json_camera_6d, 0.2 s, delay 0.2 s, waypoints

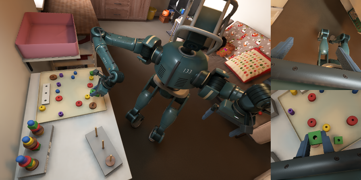R -255 14 792, -77 40 51, 3 -77 64, 27. L 352 150 561, -17 63 76, -80 -54 26, 110. Base. Camera 778, 17 -63 -76
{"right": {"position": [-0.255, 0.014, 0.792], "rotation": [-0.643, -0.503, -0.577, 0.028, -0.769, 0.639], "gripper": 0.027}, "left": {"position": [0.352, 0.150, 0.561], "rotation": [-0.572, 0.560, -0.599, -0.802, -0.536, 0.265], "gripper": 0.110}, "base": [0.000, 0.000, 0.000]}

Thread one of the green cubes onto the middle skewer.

{"right": {"position": [-0.212, 0.068, 0.730], "rotation": [-0.630, -0.386, -0.674, -0.165, -0.781, 0.602], "gripper": 0.000}, "left": {"position": [0.353, 0.150, 0.562], "rotation": [-0.573, 0.560, -0.599, -0.801, -0.537, 0.265], "gripper": 0.110}, "base": [0.000, 0.000, 0.000]}
